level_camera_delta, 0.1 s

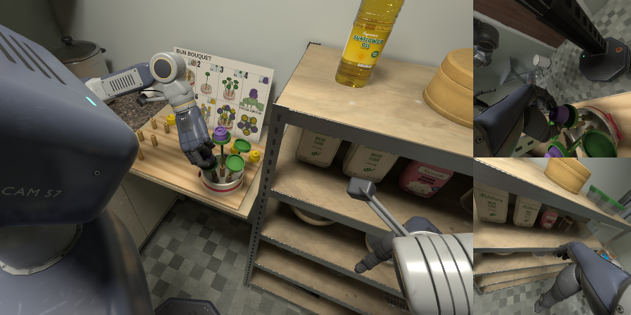R 274 414 180, -3 99 17, 86 -6 51, 96, tips 15 -12 123, 21 106 124, 4 106 125, -13 107 122, -28 104 102. L -72 484 474, 40 89 23, -5 -23 97, 32, tips 15 -24 124, 23 -72 125, 7 -72 125, -10 -42 59, -21 -40 54. Base. Camera 699, 2 72 69, 100 -3 0

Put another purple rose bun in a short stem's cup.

Rt500500500 L500505501500500501485t500497500i501502500m500501500r500500500l500501500 B500500500
